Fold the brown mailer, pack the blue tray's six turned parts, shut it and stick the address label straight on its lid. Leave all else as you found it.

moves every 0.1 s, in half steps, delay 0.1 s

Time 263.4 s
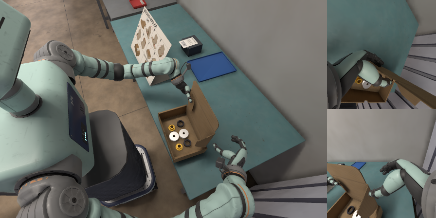C560 R551634294472557577594501533060t513503604i518576605m504576605e487651223 L532658350532510406461411477047t511490604i517431605m504430605e436652395

R530488526500476500500 Li500499500
R546484539500466500500e566452548
R551482542500464498500
R536480553500470498500
R511476569500480498500
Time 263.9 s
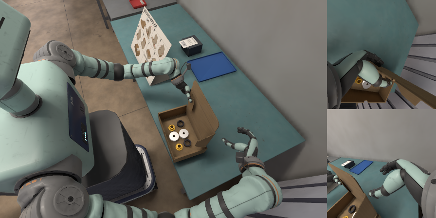C560 R562631304452557567582501558060t513503604i518576605m504576605e503639235 L532658350532510406461411477048t511491605i517430605m504430605e436652395

R487474583500490498500
R472474594
R465478598e501500560
R463484598e496504563 L498498500
R459494597
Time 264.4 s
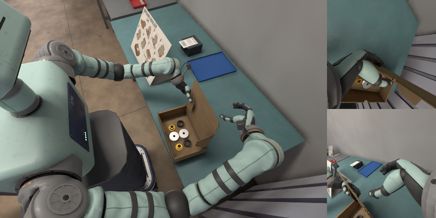C560 R555626329449557564579500562060t513503604i518576605m504576605e505636250 L532658350532510406461411477049t511491605i517430605m504430605e436652395

R457502596
R455506596
R453508595
R453506573500502500500e493498529
R451500531498504501500
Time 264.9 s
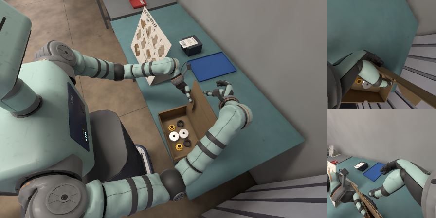C560 R543628354449557565579501561060t513503604i518576605m504576605e503637263 L532658350532510406461411477049t511491605i517430605m504430605e436652395

R449498497497508503500
R449504481496514507500 L499496498
R452510477493518511500 Lt503500500
R454520478493518513500t500496500 Lt506499500
R458528479492518515500t500494500 Lt509499500m499500500
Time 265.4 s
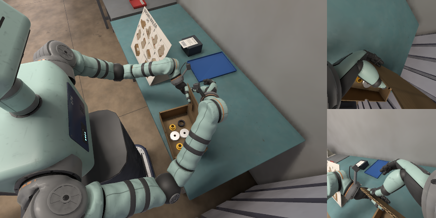C560 R532630352454557568586508551055t513509605i518576605m504576605e498645256 L531659350532510406461411477050t506493604i517430605m504429605e435652394

R463538482492520515500t499491500 Lt511499501
R476544480492520515500t498489499 Lt513498501
R492546475495518513500t497488499 Lt515498501
R507544471495514511500t494488499 Lt516498501
R515542467496510507500t491491499 Lt516498501m498501500
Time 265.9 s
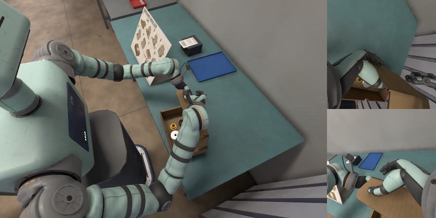C560 R527640346459555573591523534060t519503605i518576605m504576605e491652251 L531658350533510406460411477050t508492604i517430605m505428605e436652394

R516536469495506511500t490495499 Lt515499500
R512528476491502520500t489499499 Lt513499500m497502500
R511522482489500528500t490502499e516488502 Lm497503500
R508520484488500532500t491505500
R508520484487498534500t492506500 Lt509500500
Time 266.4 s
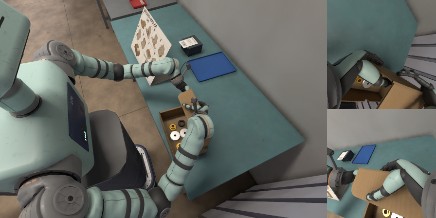C560 R530648340452553570586542528068t513495603i518576605m504576605e494650249 L532658350532510406460411477049t514491605i517430605m505428606e436652394

R509524482489498536500t494508500 Lm497504499
R508522484493500529500t495509500 Lt510501500
Rt498506501i500498501 Lm497504499
R502506492503502505500t502511501i500493500m499496499
Rt503517501i500489500m499494499
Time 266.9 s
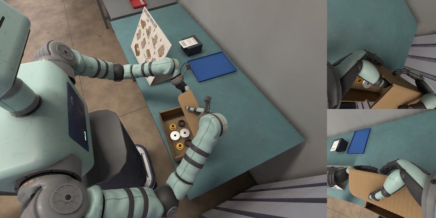C560 R531651338440548564575561524065t510498604i518575606m504576605e498646249 L532658350532510406460412477050t512492605i517430605m504429605e436652394

Rt503521500i500489499m499493499 Lm497504499
Rt502516501i500495500m499495500 L499496512500502498500
Rt501511500i500497500m499493500 L501494535505506489500
Rt500505500i500499500 L499492560507506481500t510498499
Rt500502500i500501500m499494500 L494492571508506477500e482500512
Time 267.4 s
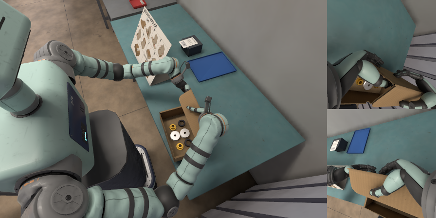C560 R531651338440548565575561524052t513506605i518566605m504575605e498646249 L532658355530510405453415476052t515495605i517430605m501431605e434652396

Rt498501500m499495500 L488494578509506473500t506495499m502499501e477504511
Rt498501500i500502500 L483494582509504471500m502497501e472504513
Rt499502500 L474488570510504469500t496498500m502497501
Rt499503500i500502500m499497500 L464480544510504469500t492500501
Rt499503500 L458478528508502469500t492501501
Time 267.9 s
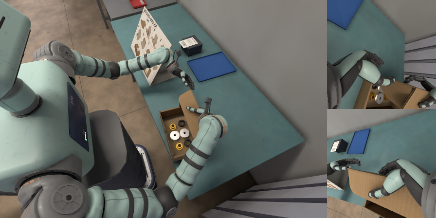C560 R531651338441547566575561524057t513501605i518568605m504574605e497647248 L527656375529511405431433472048t520491604i517430605m503430605e425654399

L457476524508502467500
Ri500501500m500498500 L466482518506504475500
L484490506503502488500t499500500
hold
hold
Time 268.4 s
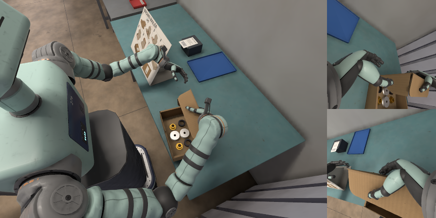C560 R531651338441546566575562524060t513499604i518569605m504574605e497647248 L519652380529510405419450470050t513492605i517430605m503429605e417657399

Rt499504500m499498500
hold
hold
L499498496
hold
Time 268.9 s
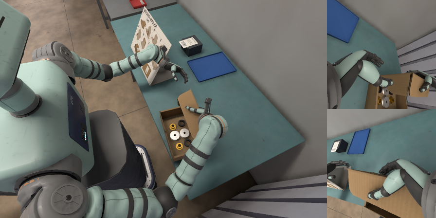C560 R531651338441546566575562524060t513499604i518569605m504574605e497647248 L519652380529510405419450470050t513492605i517430605m503429605e417657398

hold
L499496498
hold
R497500495500498498500
R491502485499498487500
R486504474496496474500
R479506476496490468500
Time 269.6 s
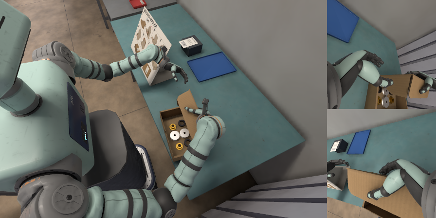C560 R530652336445553565580554524060t515499604i518569605m504574605e495648246 L519652380529510405419450470050t513492605i517430605m503429605e417657399

R473508485496486468500
R471510491496486468500e475522492
R471512491496488468500
R471514491496488468500
R471516493496486468500
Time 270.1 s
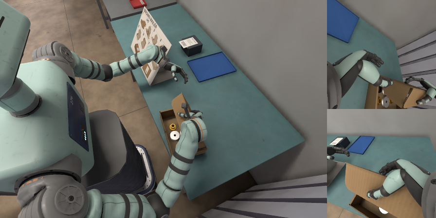C560 R522655333457570557590529532060t516499604i518569605m504574605e489654242 L519652380529510405419450470050t513492605i517430605m503429605e417657398

R471518493496488468500
R473520493498490468500
R475522494498490467500
R474524496496490466500
R474526496496492466500
